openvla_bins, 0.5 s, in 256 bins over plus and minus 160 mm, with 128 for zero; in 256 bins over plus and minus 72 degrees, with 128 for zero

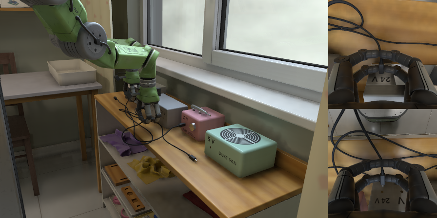R -62 54 1079, -1 95 33, -48 -29 83, 0, tips 18 -6 129, 18 4 129, -18 12 130, -18 -11 130. L -151 -39 1340, -1 95 33, -52 -28 80, 0, tips 18 0 129, 18 -13 130, -18 -13 130, -18 10 131. Base. Camera 436, 1 -94 -33

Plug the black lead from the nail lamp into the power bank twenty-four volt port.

129 128 129 128 128 128 0 128 128 128 128 128 128 128 128 128 128 128 128 122 131 125 128 128 128 0 128 146 136 128 112 139 128 110 140 128 148 141 128 128 128
